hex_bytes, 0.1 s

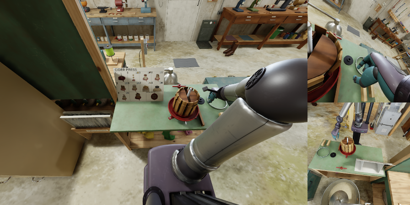R 389 564 441, 3 100 3, 34 -4 94, 13, tips 15 27 124, 15 67 126, 6 43 74, -10 40 66, -22 39 59. Base. Camera 773, 0 81 59, 100 0 0

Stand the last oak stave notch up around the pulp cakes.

7E07DE8377FB80D714DCE800800800800800800800800800800800800800800800800800800
